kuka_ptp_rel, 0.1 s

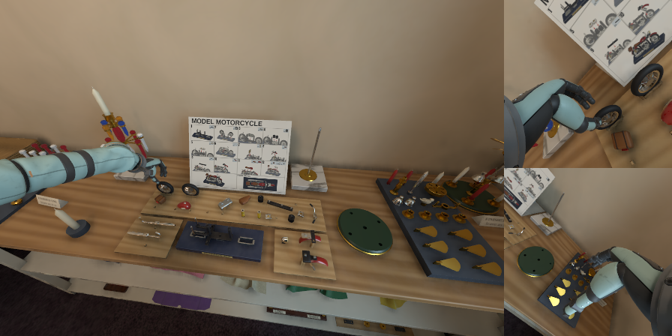R joints -18 90 56 114 123 -101 52, 377 -456 1149, 0 0 -100, 100 0 0, 81, tips 13 -10 103, 18 89 104, 3 90 105. L joints 76 75 -90 75 96 -34 30, 609 427 885, 0 0 -100, -100 3 0, 26, tips 13 -20 104, 20 -58 106, 5 -58 105. Torso joints 244. Base. Head 6 34. Camera 146 9 1378, 74 9 -66, 11 -99 -1

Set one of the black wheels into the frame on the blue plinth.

L: PTP_REL {A1 -0.71, A2 -0.69, A3 0.01, A4 -0.72, A5 -0.45, A6 0.79, A7 -0.18}
